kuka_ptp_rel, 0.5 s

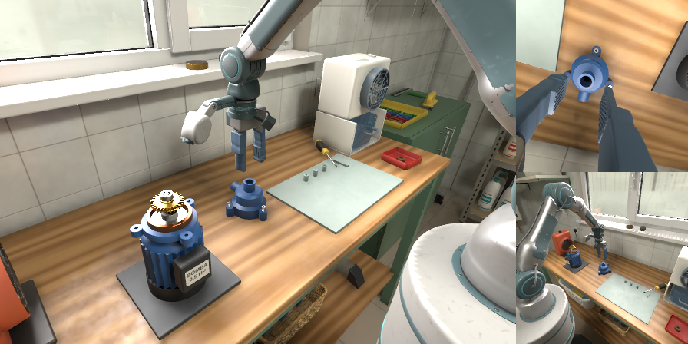R joints -29 37 98 0 44 5, 532 275 157, 0 1 -100, -39 92 1, 50. Torso joints 271. Base. Camera -127 487 539, 81 -31 -50, -35 -94 3

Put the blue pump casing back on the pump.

PTP_REL {A1 0.87, A2 2.78, A3 -0.11, A4 -0.19, A5 -2.57, A6 -0.80}
